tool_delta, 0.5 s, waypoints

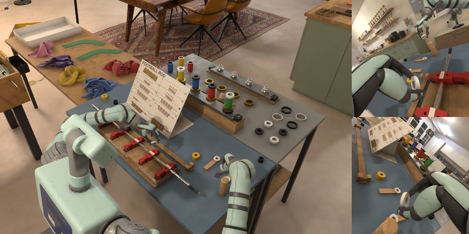R 205 949 814, -15 95 26, 6 -25 97, 16, tips 13 19 104, 13 56 105, 5 37 53. L -99 956 974, 31 89 -34, -95 33 1, 15, tips 13 -19 104, 13 -56 105, 5 -38 53. Base. Camera 1089, 0 64 77, 100 0 0

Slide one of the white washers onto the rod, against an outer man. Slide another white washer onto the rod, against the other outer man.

R500500500500500500485t501511497i501489497m500500500 L425584440502520461485t501488497i501510497m500500501 B500500500
